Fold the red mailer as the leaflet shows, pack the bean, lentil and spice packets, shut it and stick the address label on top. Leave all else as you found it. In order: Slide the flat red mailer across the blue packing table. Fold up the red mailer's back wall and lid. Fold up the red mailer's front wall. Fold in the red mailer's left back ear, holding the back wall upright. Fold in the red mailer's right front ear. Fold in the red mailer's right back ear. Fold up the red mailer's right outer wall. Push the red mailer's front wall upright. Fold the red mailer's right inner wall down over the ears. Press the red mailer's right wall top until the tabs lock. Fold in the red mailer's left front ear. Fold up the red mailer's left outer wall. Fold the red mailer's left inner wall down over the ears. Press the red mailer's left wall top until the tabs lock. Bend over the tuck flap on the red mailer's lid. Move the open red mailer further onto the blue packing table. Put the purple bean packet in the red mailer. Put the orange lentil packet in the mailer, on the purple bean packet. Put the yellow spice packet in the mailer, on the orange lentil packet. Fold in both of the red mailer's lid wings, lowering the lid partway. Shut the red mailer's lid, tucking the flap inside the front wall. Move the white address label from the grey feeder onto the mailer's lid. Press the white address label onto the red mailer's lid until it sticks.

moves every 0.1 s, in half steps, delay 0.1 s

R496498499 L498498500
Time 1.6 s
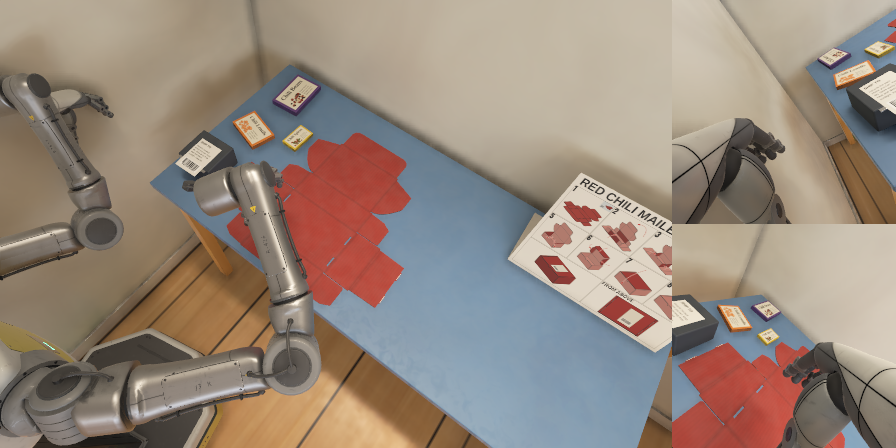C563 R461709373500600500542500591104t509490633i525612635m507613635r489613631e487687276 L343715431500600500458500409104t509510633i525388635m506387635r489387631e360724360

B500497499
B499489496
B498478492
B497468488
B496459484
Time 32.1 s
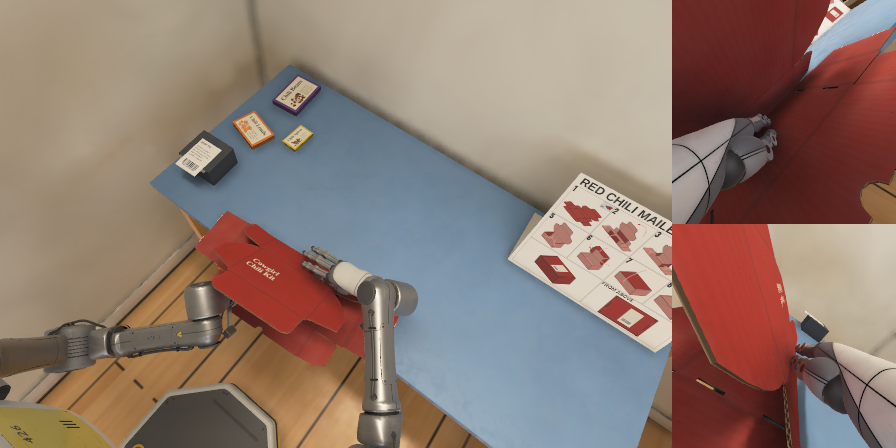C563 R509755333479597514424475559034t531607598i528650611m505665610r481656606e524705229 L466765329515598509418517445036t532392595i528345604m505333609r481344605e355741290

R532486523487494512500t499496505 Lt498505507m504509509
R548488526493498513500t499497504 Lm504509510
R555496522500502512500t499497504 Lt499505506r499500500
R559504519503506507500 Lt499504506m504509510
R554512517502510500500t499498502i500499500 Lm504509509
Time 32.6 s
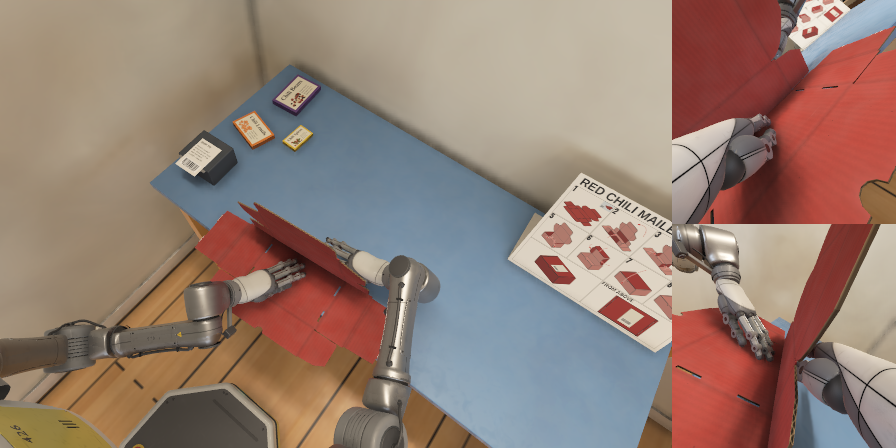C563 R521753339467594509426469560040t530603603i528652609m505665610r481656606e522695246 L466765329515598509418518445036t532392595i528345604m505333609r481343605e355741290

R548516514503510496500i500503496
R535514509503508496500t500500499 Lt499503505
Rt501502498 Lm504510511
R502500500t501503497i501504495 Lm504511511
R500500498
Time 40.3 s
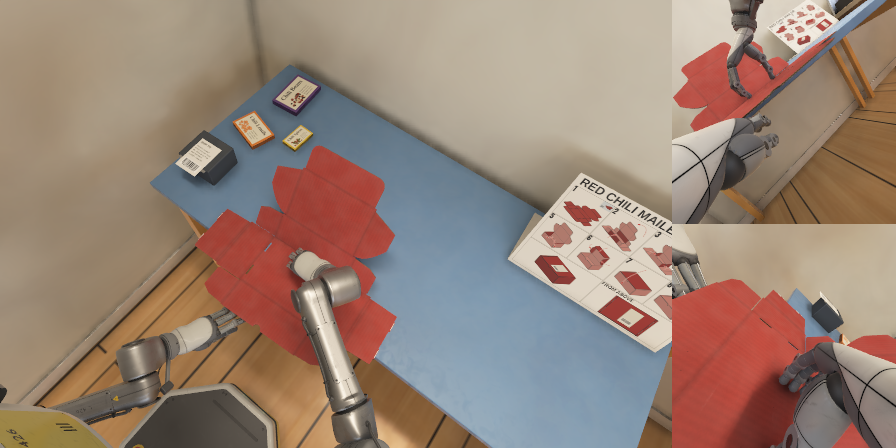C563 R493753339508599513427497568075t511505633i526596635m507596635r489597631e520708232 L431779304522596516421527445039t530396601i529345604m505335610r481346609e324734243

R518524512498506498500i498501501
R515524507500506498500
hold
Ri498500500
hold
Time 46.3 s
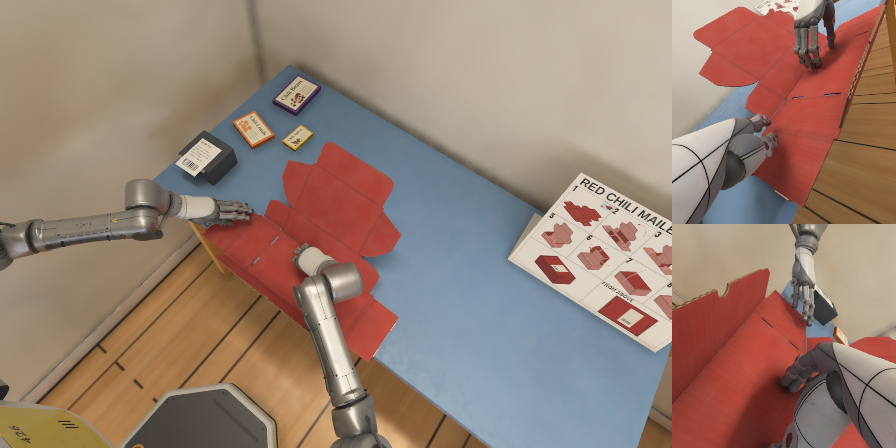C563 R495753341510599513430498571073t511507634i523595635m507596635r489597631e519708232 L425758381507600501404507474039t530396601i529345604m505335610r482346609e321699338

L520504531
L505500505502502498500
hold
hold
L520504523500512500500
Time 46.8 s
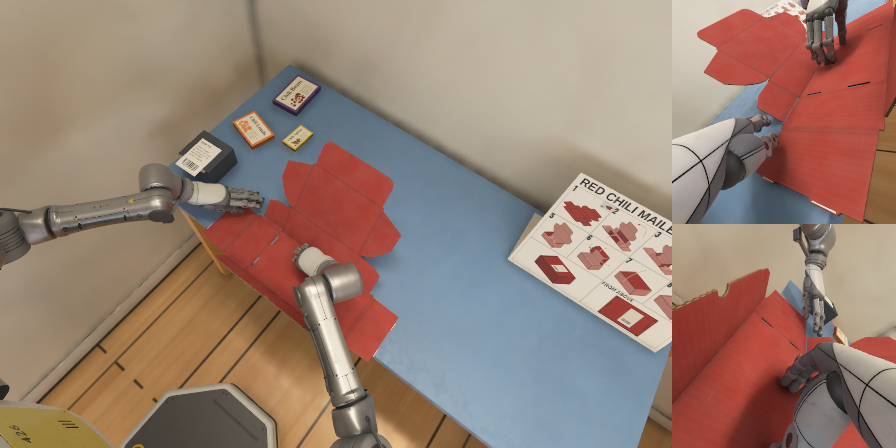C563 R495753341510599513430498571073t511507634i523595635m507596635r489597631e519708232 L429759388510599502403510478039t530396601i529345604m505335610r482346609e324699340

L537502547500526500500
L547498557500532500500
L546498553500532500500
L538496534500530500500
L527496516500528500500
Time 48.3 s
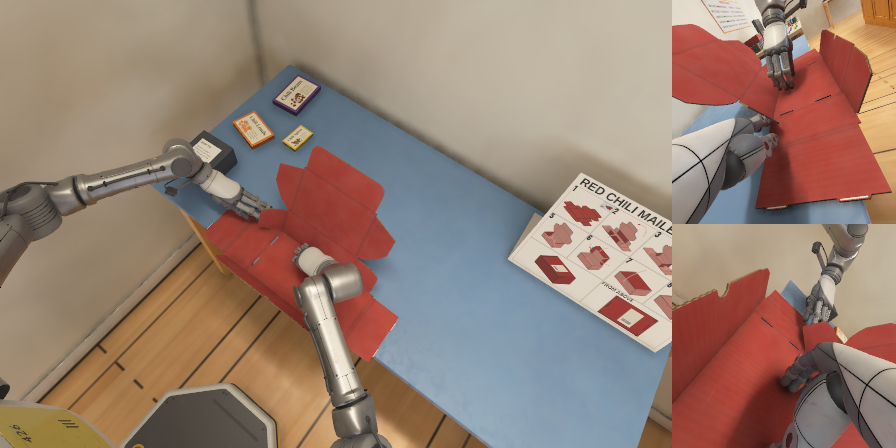C563 R495753341510599513430498571073t511507634i523595635m507596635r489597631e519708232 L434756386504599489405507529039t530396601i528346605m505335610r482346609e340690351

L531480459496528499500
L554492464498526500500i502499499
L556498475498522500500i501499499
L546500485498518500500i500499499
L530500494498512500500i499500500
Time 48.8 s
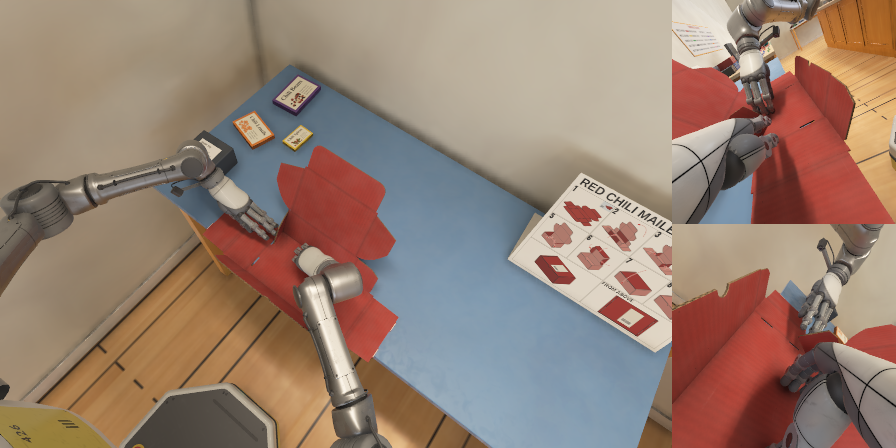C563 R495753341510599513430498571073t511507634i523595635m507596635r489597631e519708232 L444753377503599486414509550039t530396601i530344604m504336611r482346609e352691353

L519500498500508500500i499499499
L515502497500506500500m500499500
L515498499500504500500i500500499
L514478509500502500500i500500499r499496495
L512456519i500501501r499496494
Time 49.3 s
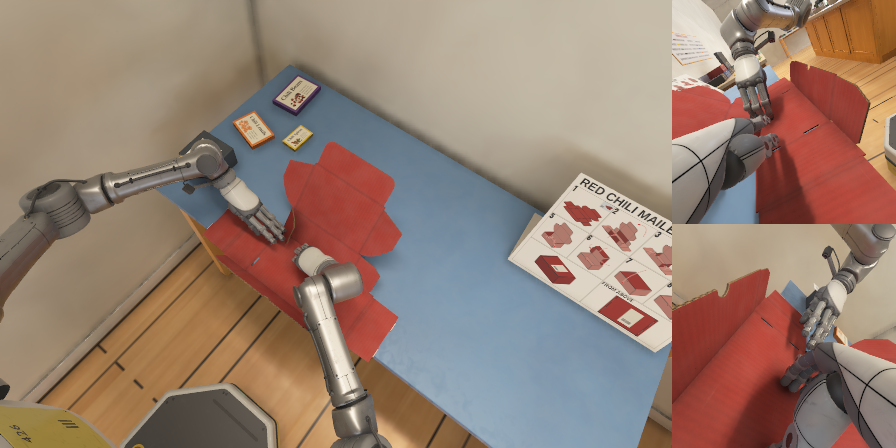C563 R495753341510599513430498571073t511507634i523595635m507596635r489597631e519708232 L448753377502599485418510556040t530396601i529344603m505334610r482347609e358690354

L510444520502496500500i500501501r499496493
L508444518502492502500r500499499e503468515
L510444519500490502500i500501501m500500499r500500499e503468515
L505442515502492500500
L471444494509496504500m499499499
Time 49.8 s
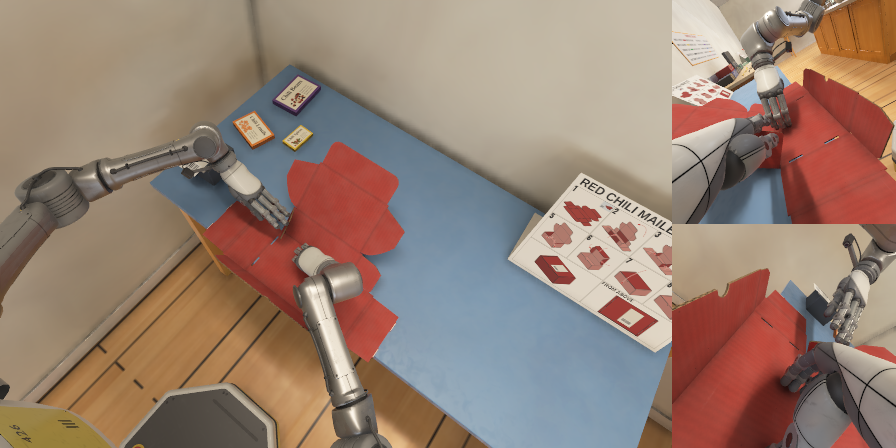C563 R495753341510599513430498571073t511507634i523595635m507596635r489597631e519708232 L451738383503599486415509551039t530396601i529345604m505335610r481346609e357682358

L432444472517498506500r500499499
L414448462519500506500m500500501r499496494
L418452462517502508500m500501501
L450470477509502506500
Lm500499498r500497496
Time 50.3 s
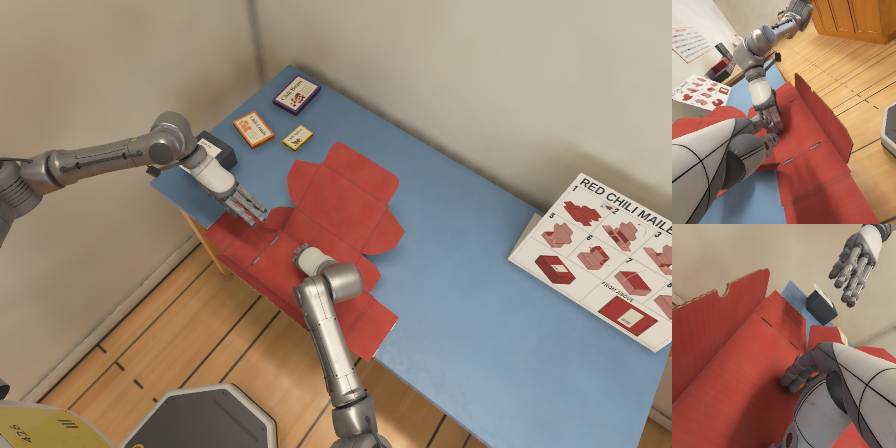C563 R495753341510599513429498571073t511507634i523595635m507596635r489597631e519708232 L433724376498600502414497551039t530396601i529345604m505335612r481347609e334673357

L502500498m500497496
Lm500497496
L500500498500500500500
hold
Le505514497
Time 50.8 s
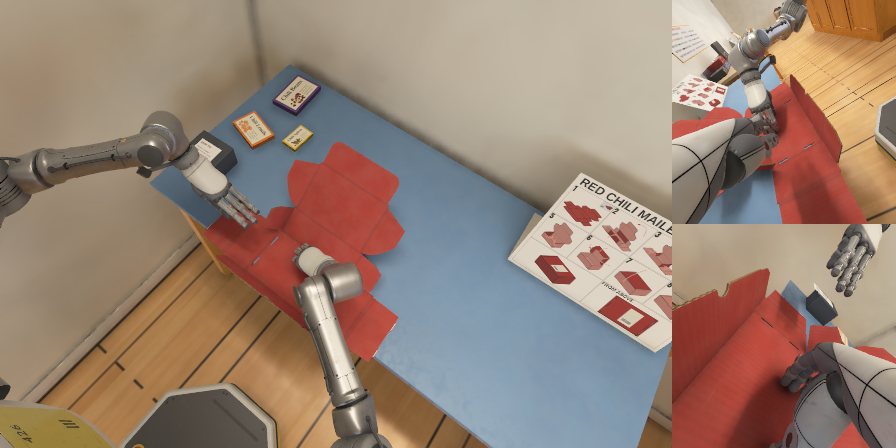C563 R495753341510599513429498571073t511507634i523595635m507596635r489597631e519708232 L432724376497600502414497551038t530396601i529345604m505337614r481347610e334673357

Lm500497496e515544489
Le523572478
L502500498e530582474
Le537580471
Le543578468
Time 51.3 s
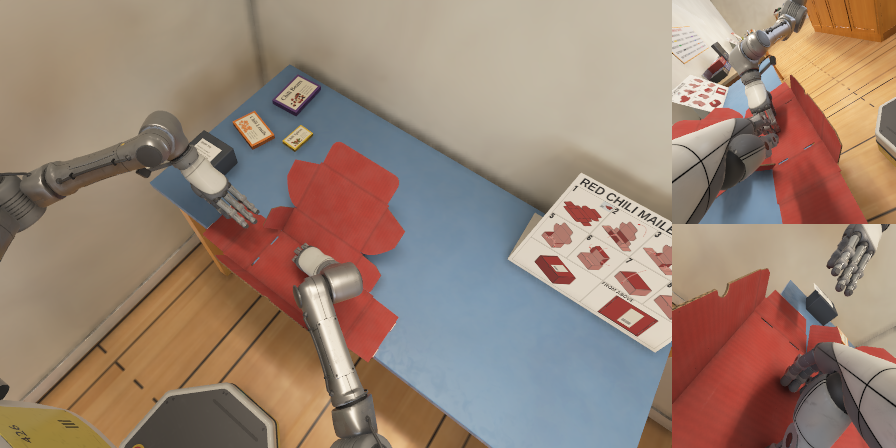C563 R495753341510599513429498571073t511507634i523595635m507596635r489597631e519708232 L432723376498600501414497551038t530396601i529345604m505338615r481347610e339690351

Le552576466
Le544554474
hold
hold
L500500500
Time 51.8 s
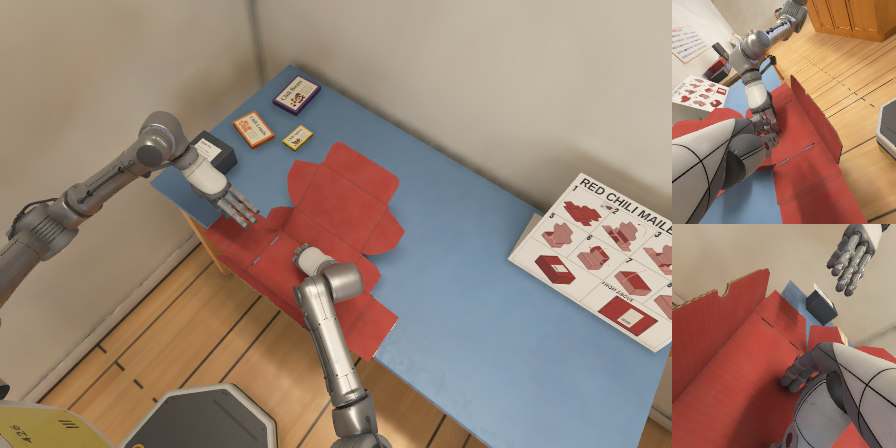C563 R495753341510599513429498571073t511507634i523595635m507596635r489597631e519708232 L432724376498600501414497551038t530396601i529345604m505338615r481347610e346702346

hold
Lm500499498r499496495
Lt498506506i499504504
Lt492533525i498512513m501509507r501501501
Lt485569536i497528524m501524515r503510509
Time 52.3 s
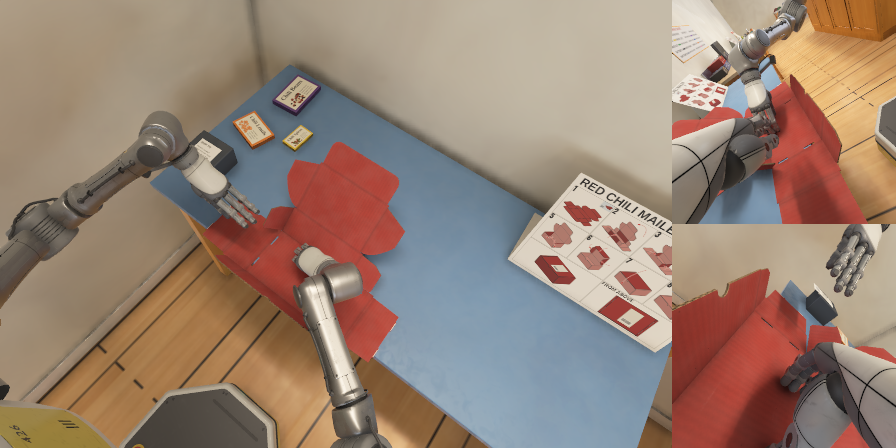C563 R495753341510599513429498571073t511507634i523595635m507596635r489597631e519708232 L432724376497600502414497551042t528404609i528349609m505342619r481347609e346701346

Lt482594527i497538525m502538516r506528518
Lt486580510i498529517m501537510r506531517
Li499517508r504525510
Lt496525495m500510501
Lr501507501
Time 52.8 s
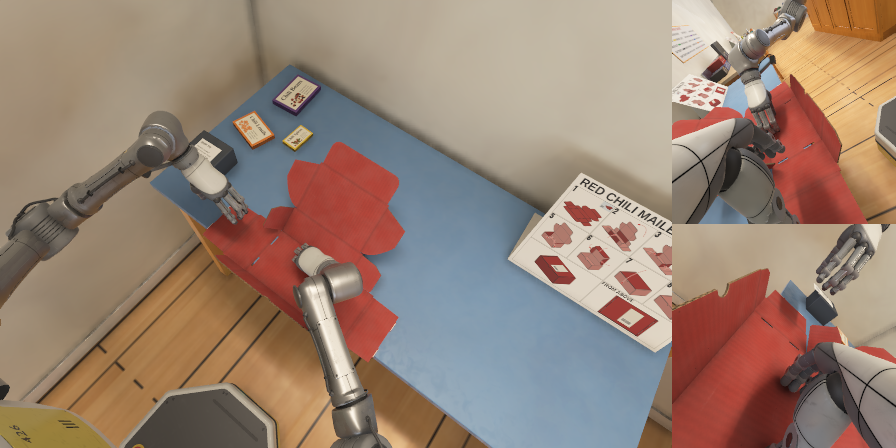C563 R495753341510599513429498571073t511507634i523595635m507596635r489597631e519708232 L432724376497600502414497551101t510504635i525388635m506386635r488383630e346701346

L504500499t500503499i500501500m500503500r500505501
L539500498496502507500t501496500i500504501m500505500r500507501
L582500499490504516500t501494500i500506500m500508499r500509500
L609500498488504520500t501495500i500506500m500505500r500505500
L611502497490504520500t501496500m500505500r500504500
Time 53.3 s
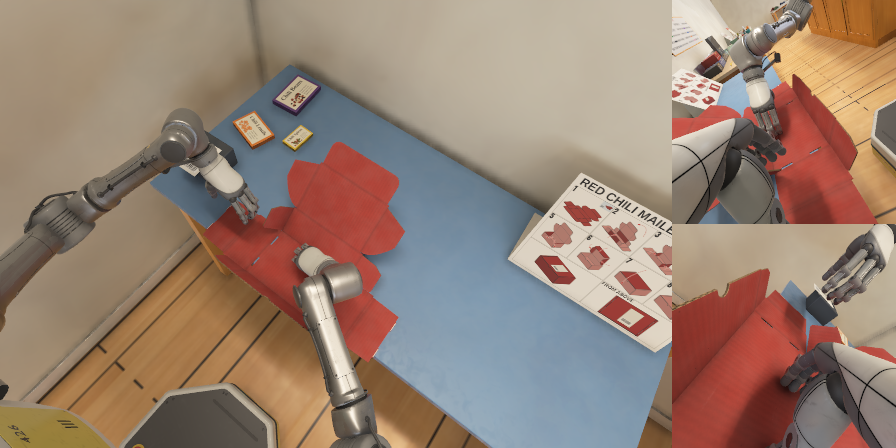C563 R495753341510599513429498571073t511507634i523595635m507596635r489597631e519708232 L446724376487599495416492554092t510503634i525395636m506394635r488394631e363697350

L609502496490504520500t500498500m500501500r500504500
L607502498490504520500t500489501i500505501m500504500
L571520503493502513500t500499500i500502500m500502500r500501500
L527544506t500494500i500504500m500502500r500501500
L500558510t499504499i500500499
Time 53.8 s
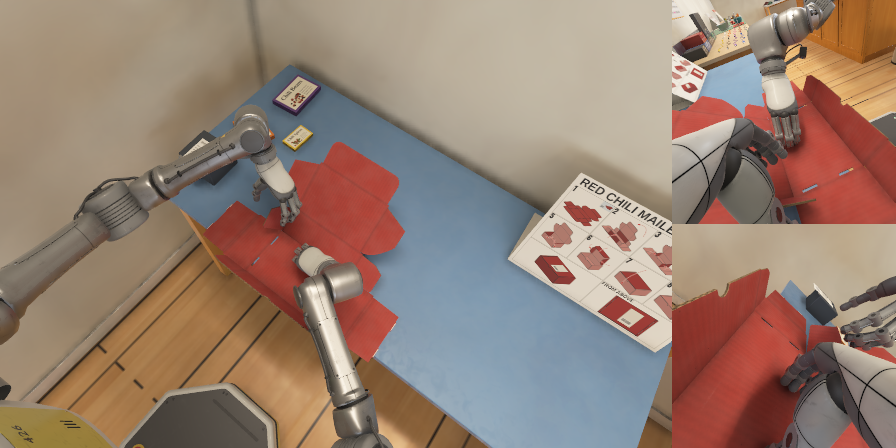C563 R495753341510599513430498571073t512507634i524596635m507596635r489597631e519708233 L467729376473595487419485557082t511497634i525399636m506398635r489397631e391687351

L494560511i500499500r500501500
L495552505502500498500
L494540499
L491534496
L491530496
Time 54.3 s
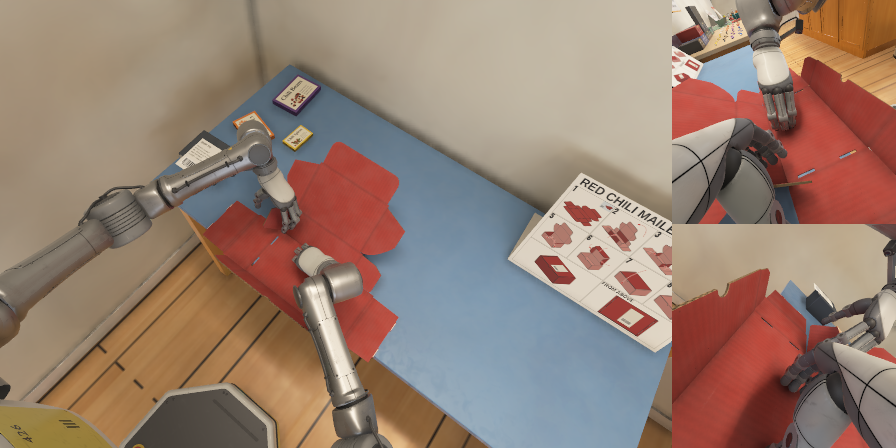C563 R495753341510599513429498571073t511507634i524596635m507596635r489597631e519708232 L465742377474596488419485557085t510500633i525398636m506398635r489398631e391692348

L495522497
hold
hold
hold
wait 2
L498498498
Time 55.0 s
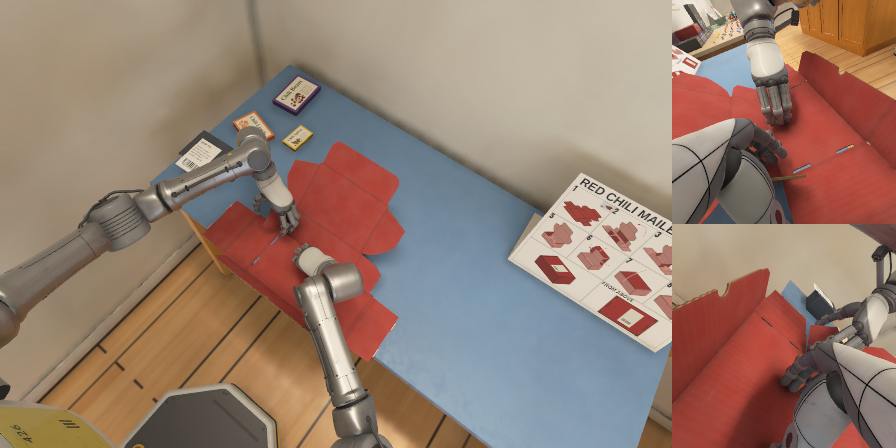C563 R495753341510599513429498571073t511507634i524596635m507596635r489597631e519708232 L464745377474596488419485557085t510500633i525398636m506398635r489398631e390693348

hold
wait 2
Lt502487500i500511500
Lt505471501i501519501
Lt505470502i505513502
Lt506468497i503512501
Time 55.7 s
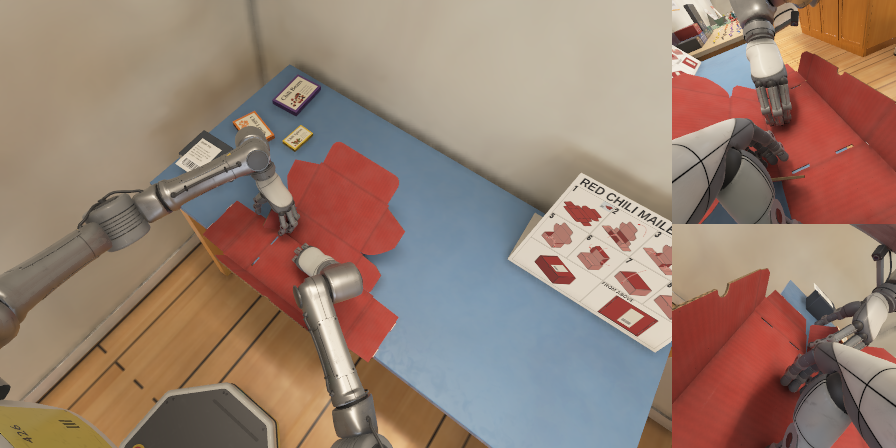C563 R495753341510599513429498571073t511507634i524596635m507596635r489597631e519708232 L464744377474596488419485557060t513481635i526411636m506398635r489398631e389693348

Lt506468494i501513500
Lt505473493i498515499
Li498514499
Li498513498
Lt501493497i498514497
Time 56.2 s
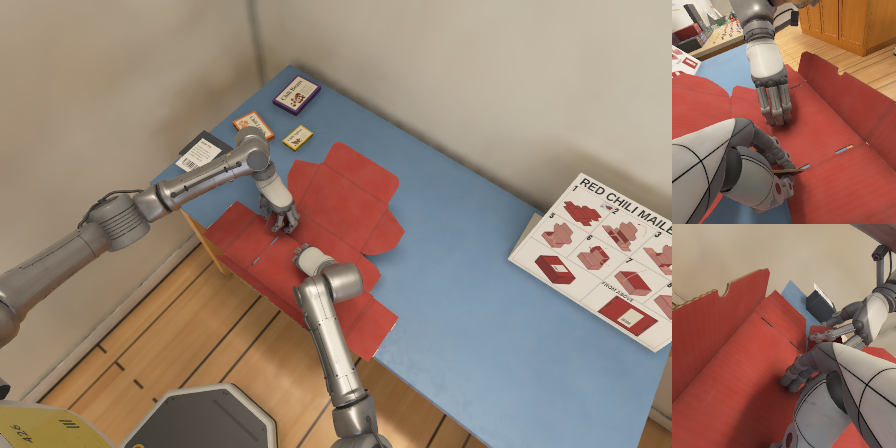C563 R495753341510599513429498571073t511507634i524596635m507596635r489597631e519708232 L464744377474596488419485557016t520445630i527428637m506398635r489398631e389693348

Lt502490494i498514497
Lt502490494
hold
L498500498502500500500t503488493
L493508484513500495500t503486492
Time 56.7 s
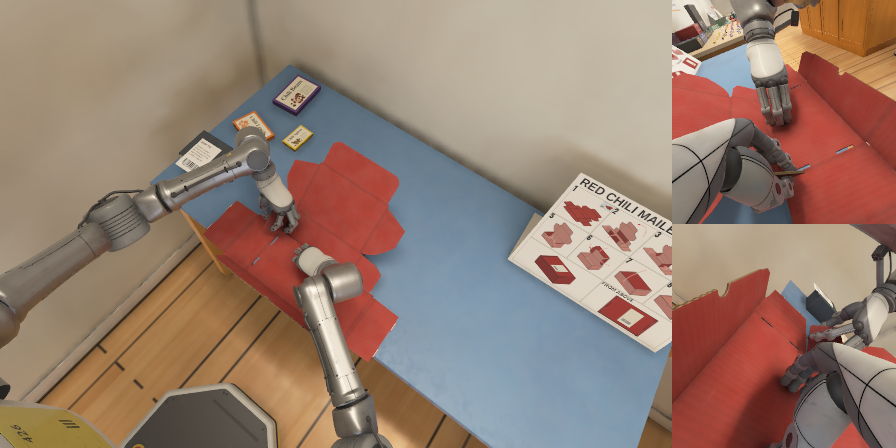C563 R495753341510599513429498571073t511507634i524596635m507596635r489597631e519708232 L464745376474596489419485556016t520446629i528430637m506398635r489398631e389694348

L486516469525502489500
L482522457527502487500
L486522458527502487500
L493518466527500489500
L497514477524500491500
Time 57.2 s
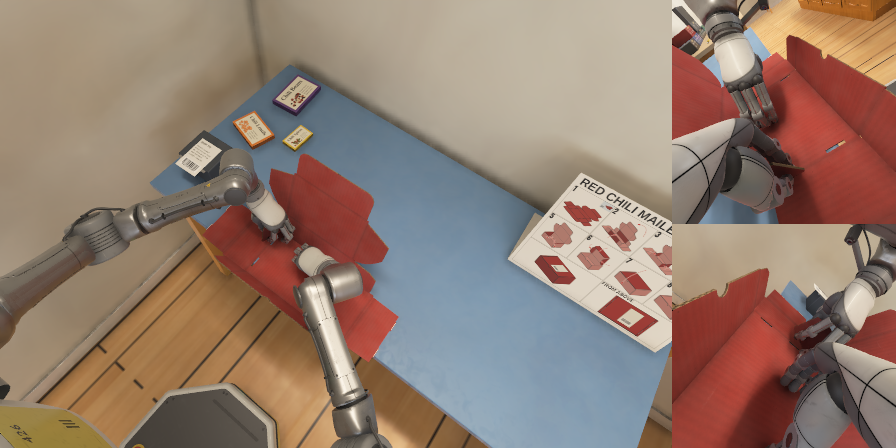C563 R495753341510599513429498571073t511507634i524595635m507596635r489597631e519708232 L461749369485598513417480552015t520445629i527430637m506398635r489398631e372706343

L500512482522502492500
L501512484520502494500
L500512488511500496500
L499516494t501495498
L499520496t502491497m500498501
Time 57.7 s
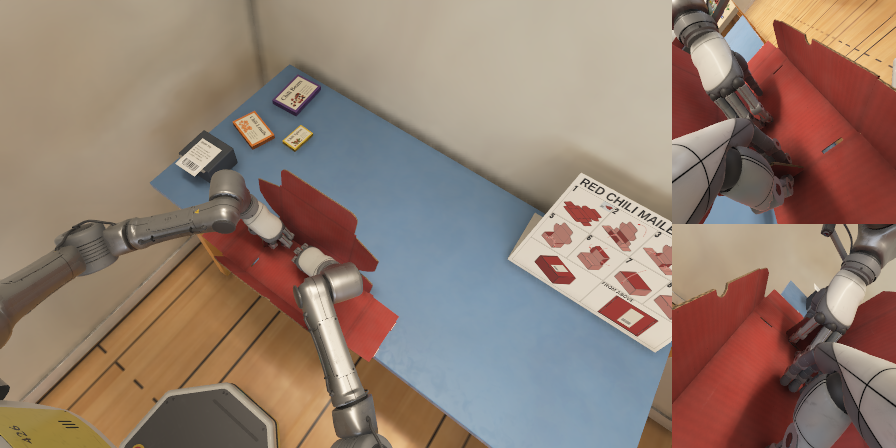C563 R495753341510599513429498571073t511507634i524596635m507596635r489597631e519708232 L462751367491596526415479549014t520446629i527430637m506400634r489398631e367711339

L498524498t503487495
L498524498501502504500t504480490i498510498m501495501
L496524499t505478488i498510497m501496501
Lt505479489
hold
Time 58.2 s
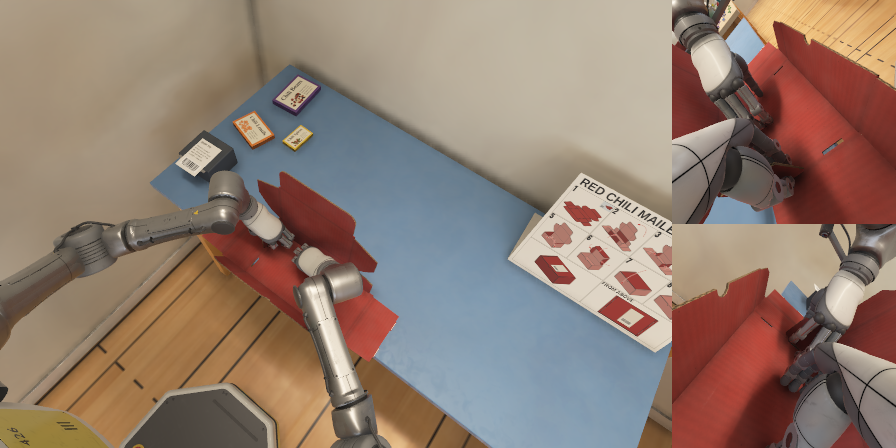C563 R495753341510599513429498571073t511507634i524596635m507596635r489597631e519708233 L462751367492596526415480549013t519446630i527431637m505401634r489398631e367711339

R503520496
R500498498
R498470500
R507442495
R517430485t500499500 Lt502492494
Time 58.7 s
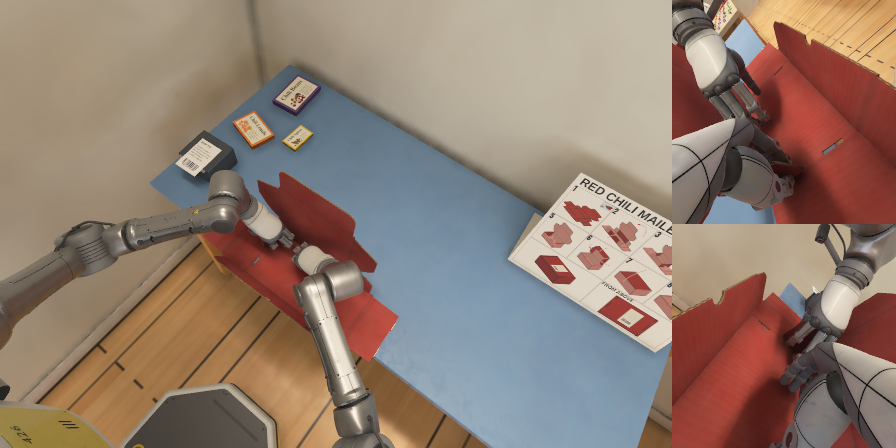C563 R495747340510599513429498571073t511507634i525596635m507596635r489597631e521706233 L462751367492596526416480550013t520446630i527431637m505401634r489398631e367711339

R523430480 Lt501494495
R526432481 Lt501495496
R526430483 Lt502489494
R521434478498500502500 Lt504483491
R517464448497506504500
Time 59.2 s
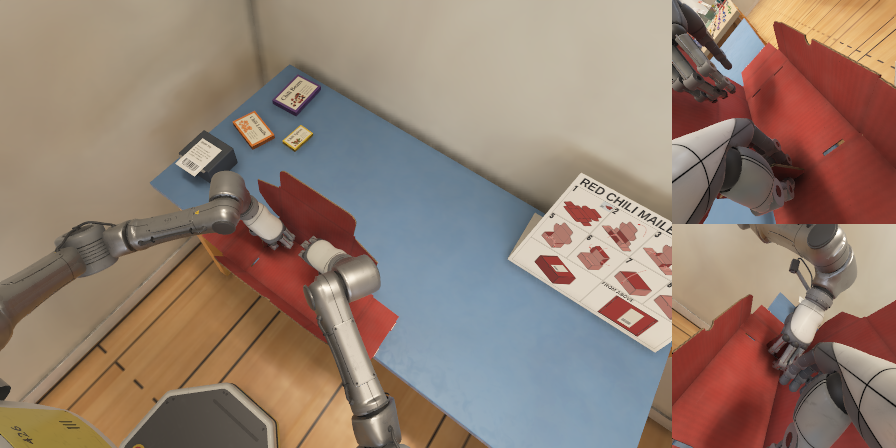C563 R502728335510599513429498571074t511506634i525596635m507596635r489597631e530698229 L462751367492596526416480550014t519448630i527433636m505403634r489398631e367711339

R513496417497512505500
R512512402496516507500
R513514400496516507500
R511514400496514507500
R510514402496514507500
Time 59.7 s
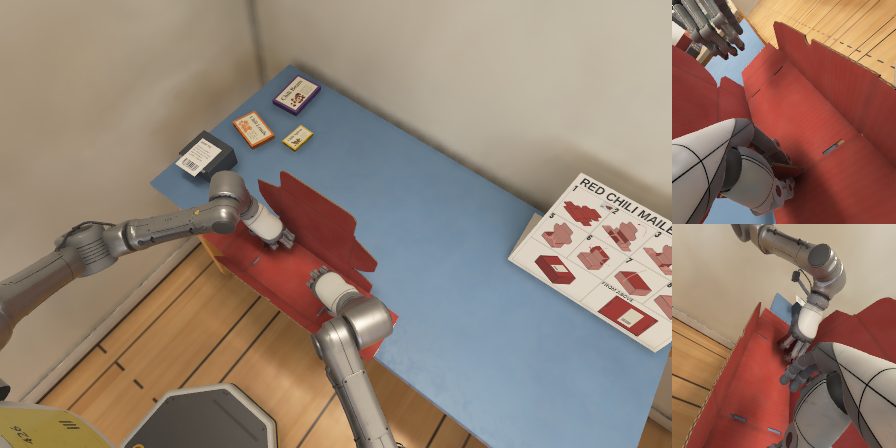C563 R505729310506599510439495579074t511506634i525596635m507596635r489597631e534702204 L462751367492596526416480550014t519448630i527433636m505403634r489398631e367711339

R510514402496516509500
R510514402496516509500
R510514402496514507500
R510514402496514507500
R510512402496516507500e478486391
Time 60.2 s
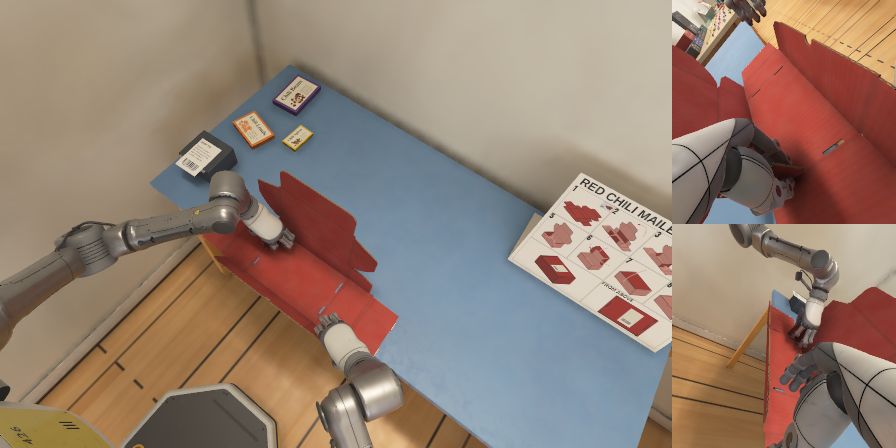C563 R508732283500600508451493587074t511506634i525596635m507596635r489597631e532700173 L462751367492596526416480550014t519448630i527433636m505403634r489398631e367711339

R509512410496514507500e476482401
R504508444497508504500
R502504482
hold
hold
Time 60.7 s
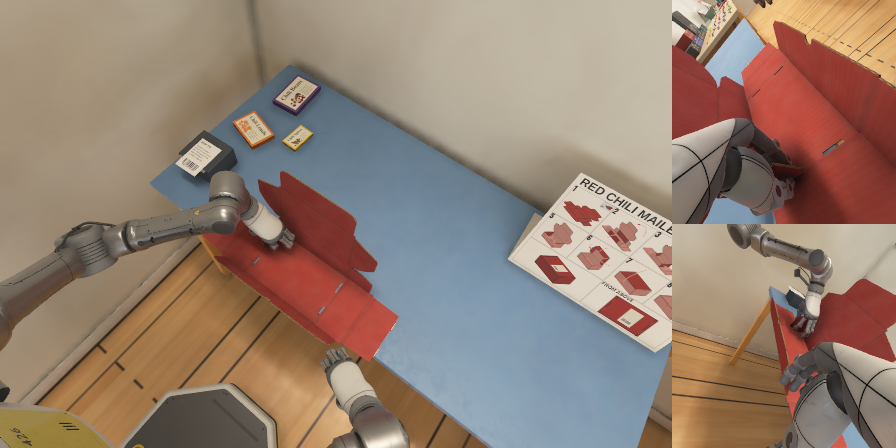C563 R510734270497600507458492590074t511506634i525596635m507596635r489597631e528698159 L462751367492596526416480550014t519448630i527433636m505403634r489398631e367711339

hold
hold
hold
R499502504
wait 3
Rt500503500i500504500m500501500
Rt504525502i500515498m500511500r499504500
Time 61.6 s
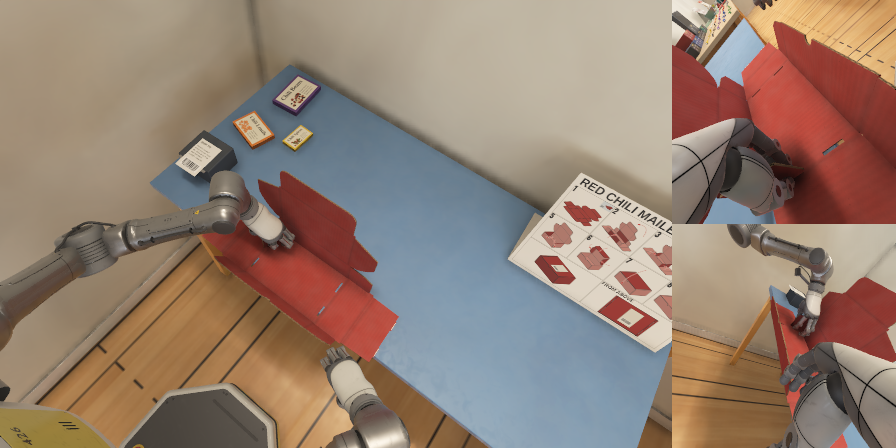C563 R510734270497600507458493590074t511506634i525597635m507596635r489597631e529698159 L462751367492596526416480550014t519448630i527433636m505403634r489398631e367711339

Rt510557495i502534489m499529499r498521498
Rt515580479i503545478m499553487r496534492
Rt515574467i503536479m498554477r494550477
Rt510545473i501521485m499538477r494538478
Rt504517486i501510491m499515488
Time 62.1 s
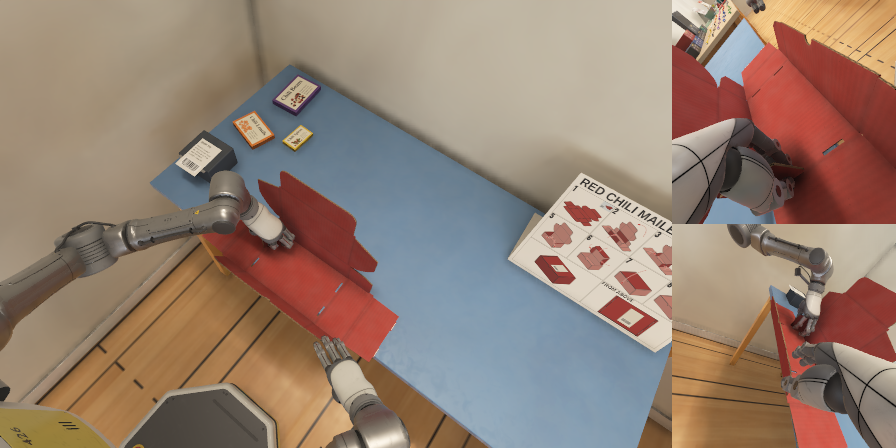C563 R510734270497600507458493590041t528597610i528648612m505660616r483650613e529698159 L462751367492596526416480550014t519448630i527433636m505403634r489398631e367711339

Rt502508491i500507492m500506494r498507493
hold
R490510488502500502500i500503497r500501499
R474530466507502504500t500501499r500500499
R462544449511504504500
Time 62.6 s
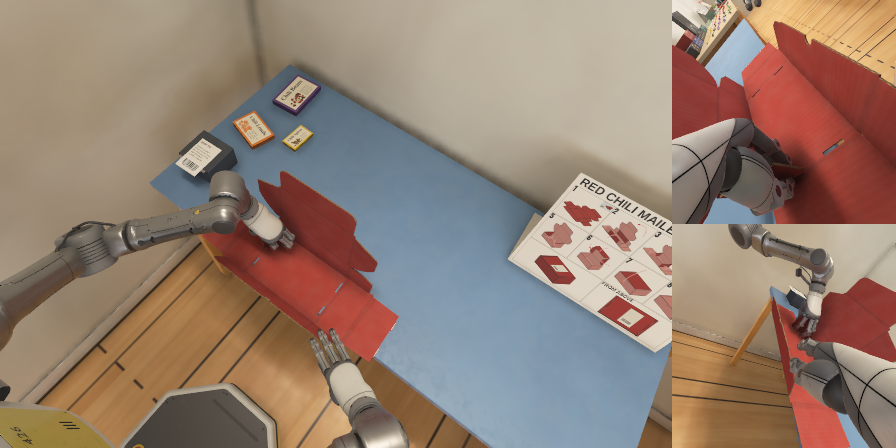C563 R508737267496599509458490590040t530604601i529655604m505666610r481656606e525699154 L462751367492596526416480550014t519448630i527433636m505403634r489398631e367711339

R458548444513504505500
R471554463509502504500r500499500
R493566494r500499500
R507574514r500504495e476538515
R512576519
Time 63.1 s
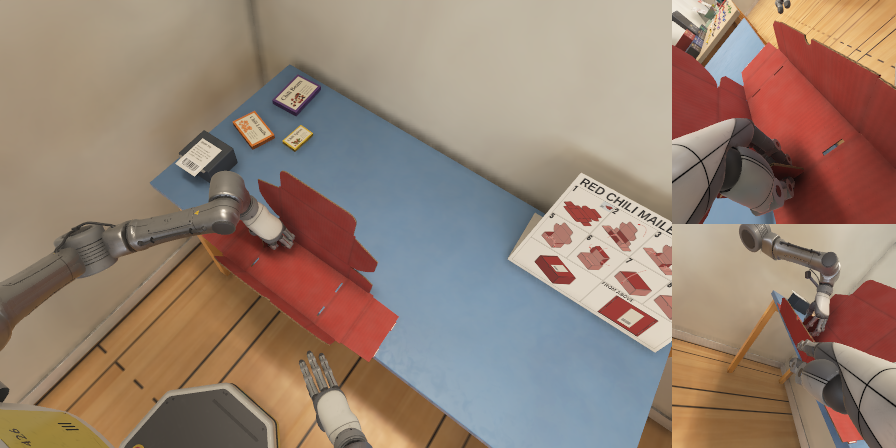C563 R503753261493598516460483590040t530604601i529655605m505666610r481650613e513705145 L462751367492596526416480550014t519448630i527433636m505403634r489398631e367711339

R509558516
R502526509
R500504502
hold
hold
hold
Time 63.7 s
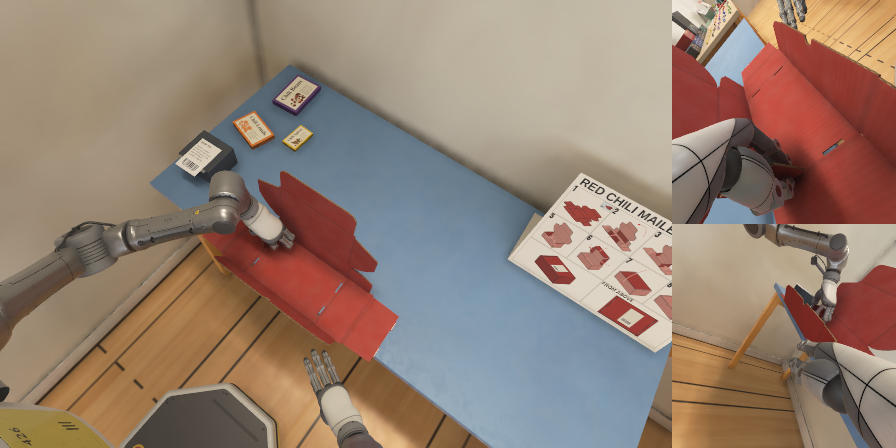C563 R504761263493598516460483590040t530604601i529655605m505666610r481653609e512709147 L462751367492596526416480550014t519448630i527433636m505403634r489398631e367711339

R503498507
R515494526501496496500
R527490545500492490500
R536488554500490488500
R536488554502488488500r500499500
R536488554502488490500r499503495
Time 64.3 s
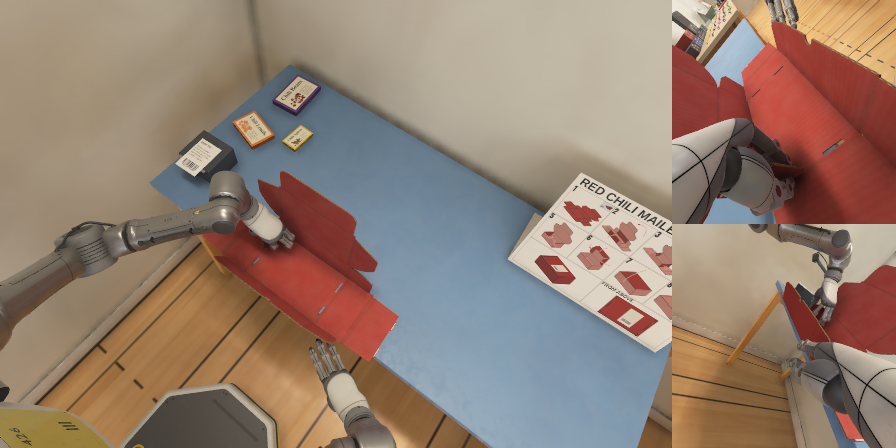C563 R511759272499599516454485587040t530604601i529655605m505666610r482653610e520708158 L462751367492596526416480550014t519448630i527433636m505403634r489398631e367711339

R538486555500490490500r498505493
R536486554500490488500r497507491
R533486556500490488500m498501499r499504494
R519482555496488489500m497501498r500499500
R503478556492486490500m497501498e524496572
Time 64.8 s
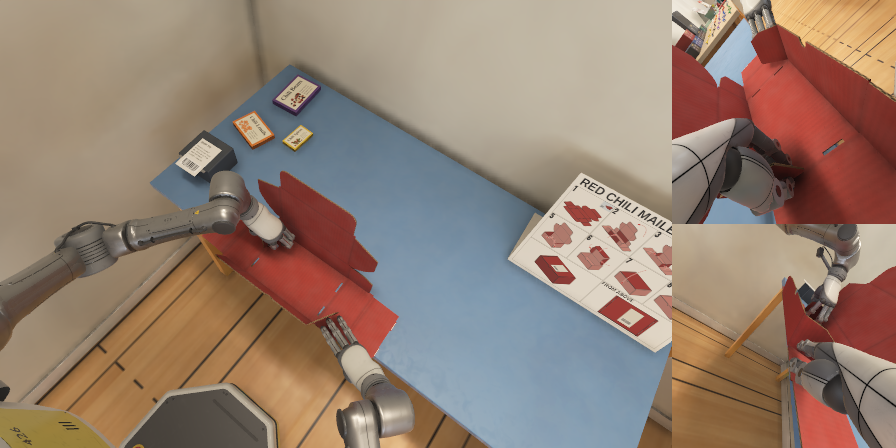C563 R520756287507598517443490582040t530604601i529655605m506665611r481654609e528706175 L462751367492596526416480550014t519448630i527433636m505403634r489398631e367711339

R494476556490486490500r500503496
R491476553489486492500
R485482544491488494500m499501499
R475490532495490495500i500499501m500501499
R470494526497490495500m501500500
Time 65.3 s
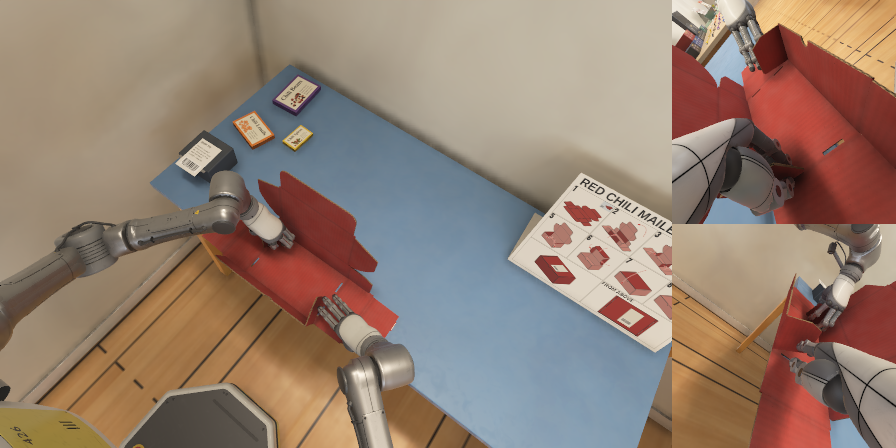C563 R518751299513599510433501574040t530604601i529654606m503666609r481653610e532704192 L462751367492596526416480550014t519448630i527433636m505403634r489398631e367711339

R470494524497492495500
R476498517496494497500i501501498m501500501
R480502508498494500500
R483504503i501502497
R488500500498498498500i501502497
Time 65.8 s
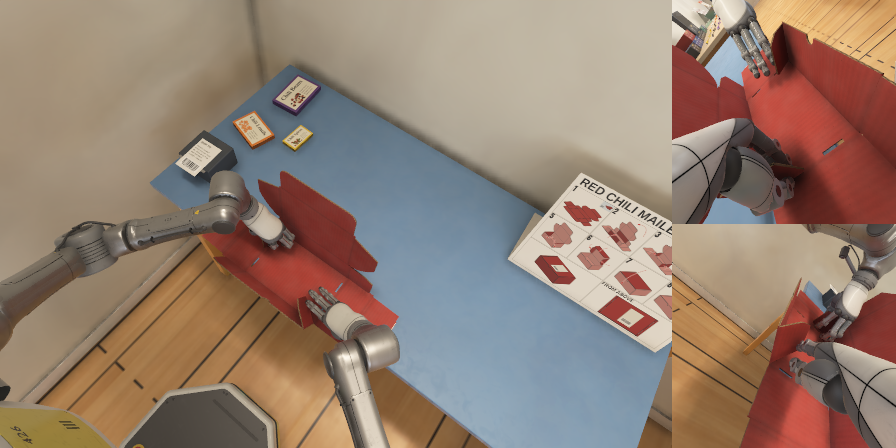C563 R512751303515599508428505569039t530604601i528653606m505666610r481653610e532705198 L462751367492596526416480550014t519448630i527433636m505403634r489398631e367711339

R506488491493506492500
R524476483486516489500i501501499m500500499
R530482474485522495500i501500500
R527496469487522503500m500500499
R525504466490520510500
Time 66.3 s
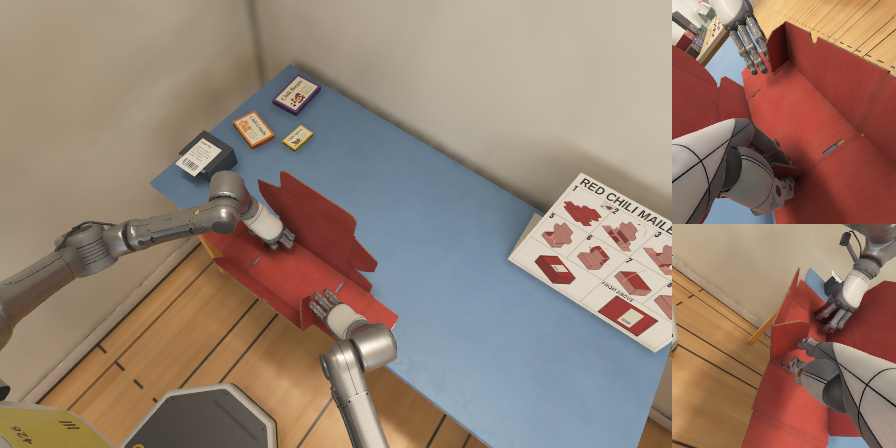C563 R517747299519598498437514576040t530604601i529655604m505666610r481653610e534702196 L462751367492596526416480550014t519448630i527433636m505403634r489398631e367711339

R525504466490520510500m500500501
R525502466488522510500i500500501
R527504467488524510500
R533508478495528505500
R541510490498532502500m500500499
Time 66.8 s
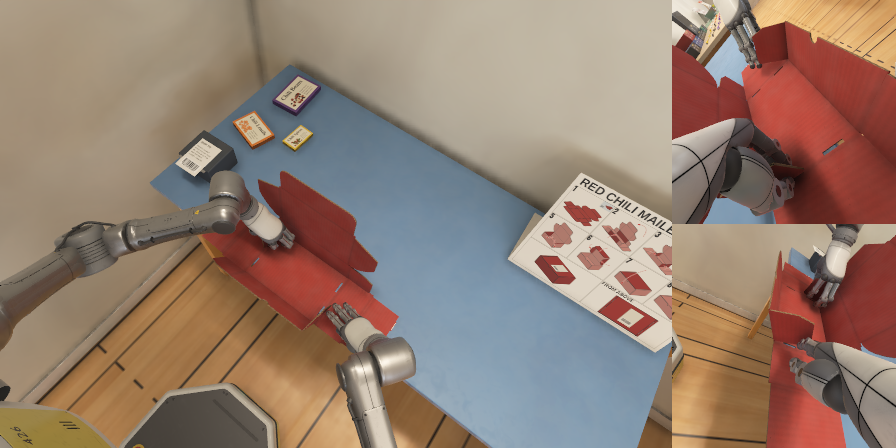C563 R524749289508599485453517587040t530604601i529655604m505666610r481653610e534701189 L462751367492596526416480550014t519448630i527433636m505403634r489398631e367711339

R544510495500536500500
R543510499502536500500m500500499
R534516513510526500500
R527522528518516502500
R521524535524512503500
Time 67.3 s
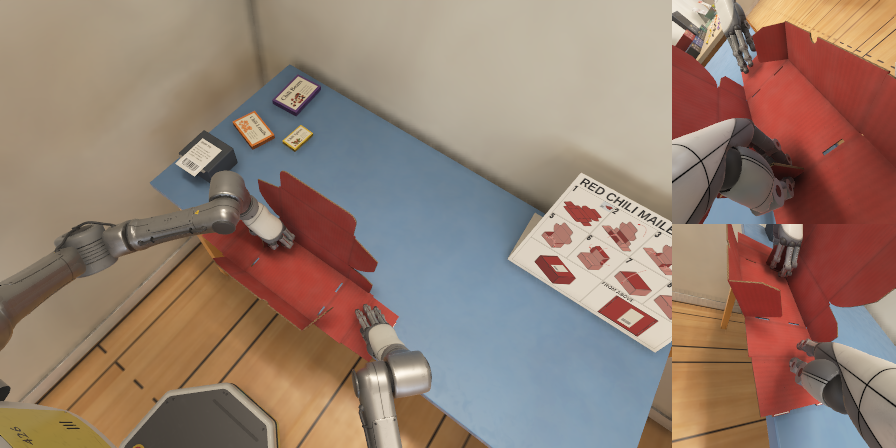C563 R534752290502599488479512597040t530604601i529655605m505666610r481653610e531705186 L462751367492596526416480550014t519448630i527433636m505403634r489398631e367711339

R521526537526512503500
R521524537524512501500
R521524537522508501500
R524514542516494501500
R527504545506480499500
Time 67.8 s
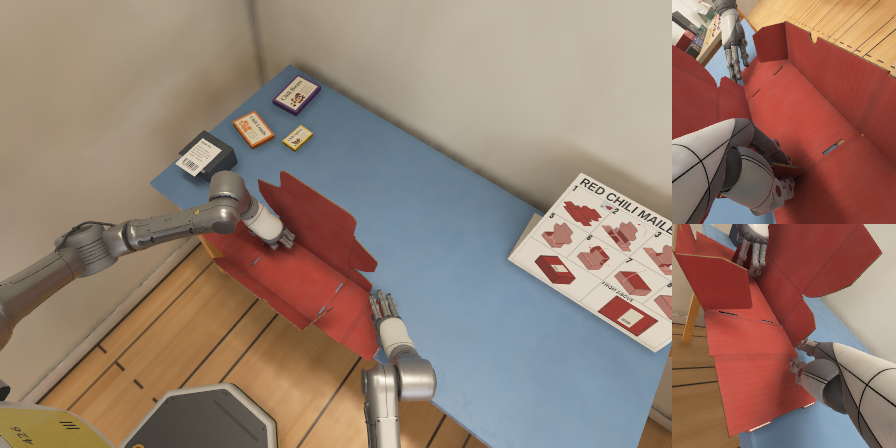C563 R540759300498600508488491599040t530604601i529655605m505666610r481653610e527711188 L462751367492596526416480550014t519448630i527433636m505403634r489398631e367711339

R531500545502474498500
R530498543502472498500
R519496537500472500500
R506496530500474500500
R501498527500474500500
